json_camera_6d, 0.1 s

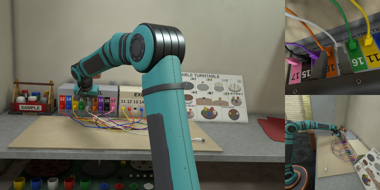R -274 45 1238, -4 68 73, -100 -8 2, 22. Camera 381, 6 -98 -19
{"arm": {"position": [-0.274, 0.045, 1.238], "rotation": [-0.075, 0.725, -0.685, -0.996, -0.080, 0.024], "gripper": 0.022}}

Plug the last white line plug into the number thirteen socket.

{"arm": {"position": [-0.231, 0.038, 1.205], "rotation": [-0.217, 0.710, -0.670, -0.973, -0.104, 0.205], "gripper": 0.022}}
